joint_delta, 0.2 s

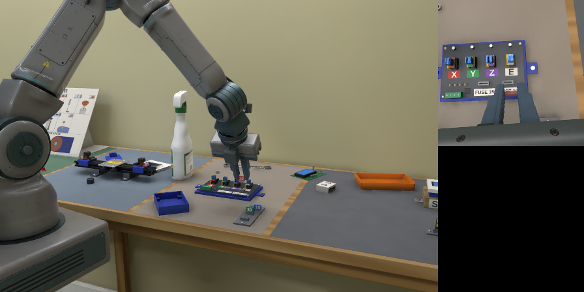R joints 5 32 -38 119 -103 -42 -112, 516 -230 68, 48 11 -87, 20 -98 -1, 16. Torso joints 408. Base. Camera -357 -737 382, 81 53 -23, 55 -84 -1

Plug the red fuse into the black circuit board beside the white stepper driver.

R487519512495535520505484 B500500500
